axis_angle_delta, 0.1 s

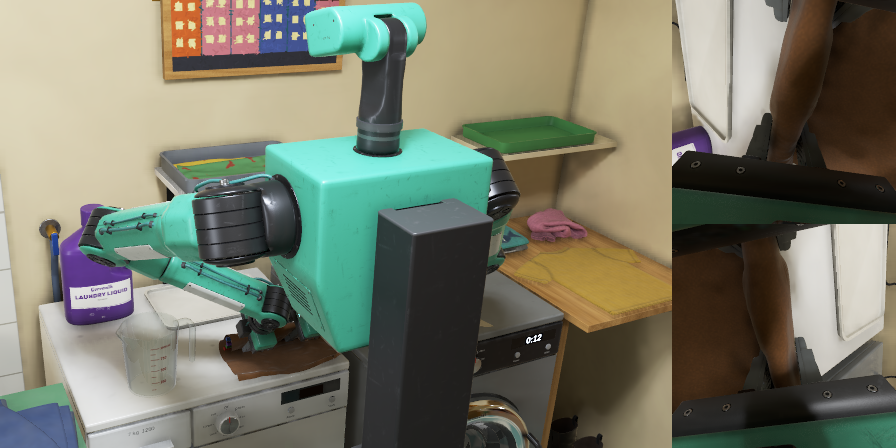R 495 -69 29, 65 13 -75, 76 -1 66, 27. L 497 40 28, 67 2 -75, -75 2 -67, 27. Base. Camera -1005 691 991, 80 -47 -38, -49 -87 5

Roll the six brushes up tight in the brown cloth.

right position: 0.0 0.0 0.1; rotation: -0.04 -1.00 -0.08 6.3; gripper: 2.5
left position: -0.1 0.0 0.1; rotation: 0.01 -1.00 0.00 6.0; gripper: 2.6
base: 0.0 0.0 0.0
